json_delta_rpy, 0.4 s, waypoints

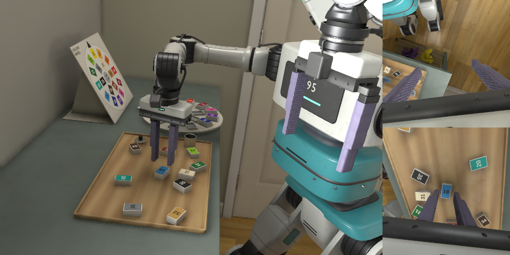R 445 -168 62, 0 0 -100, 69 -73 0, 37. L 319 222 285, 0 0 -100, 0 100 0, 128. Base. Camera 760 633 551, -40 -82 -41, -91 40 8

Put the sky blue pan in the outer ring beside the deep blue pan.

{"right": {"position": {"x": -1.2, "y": -0.5, "z": -33.5}, "rotation": {"roll": 0.0, "pitch": 0.1, "yaw": 0.2}}, "left": {"position": {"x": 0.2, "y": -0.1, "z": 0.3}}, "base": {"forward": -0.1, "left": 0.0, "turn_left": 0.0}}
